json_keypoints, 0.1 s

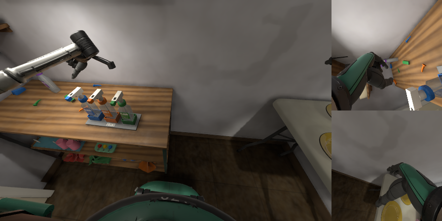R 489 -498 351, 0 0 -100, 99 -17 0, 96, tips 15 -12 123, 21 106 124, 4 106 125, -13 107 122, -28 104 102. L 537 484 255, -30 67 -68, -91 -41 -1, 19, tips 15 -23 125, 15 -71 126, 6 -44 74, -10 -40 66, -21 -39 60. Base. Camera 126 8 545, 62 8 -78, 11 -99 -1
{"right": {"points": [489.4, -498.3, 471.2, 432.1, -488.2, 351.3, 546.3, -508.2, 351.1], "thumb": [15.0, -12.0, 123.1], "index": [21.1, 105.6, 124.2], "middle": [4.0, 106.3, 125.3], "ring": [-12.5, 106.7, 121.6], "little": [-28.1, 104.4, 102.2]}, "left": {"points": [572.6, 403.3, 336.1, 519.0, 476.1, 254.8, 554.7, 492.4, 255.3], "thumb": [15.3, -23.1, 124.6], "index": [15.0, -70.8, 125.6], "middle": [6.3, -43.8, 74.1], "ring": [-9.7, -40.4, 66.2], "little": [-21.1, -39.1, 59.5]}, "base": [0.0, 0.0, 0.000]}

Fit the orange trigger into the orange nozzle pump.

{"right": {"points": [489.7, -498.1, 471.1, 432.4, -488.0, 351.3, 546.6, -508.0, 351.0], "thumb": [14.9, -12.0, 123.1]}, "left": {"points": [589.7, 442.0, 278.0, 526.5, 505.2, 195.6, 559.8, 526.5, 195.8], "thumb": [15.4, -23.0, 124.6], "index": [14.7, -69.9, 124.9], "middle": [6.2, -44.0, 73.9], "ring": [-9.6, -40.5, 65.5], "little": [-21.3, -39.5, 59.1]}}
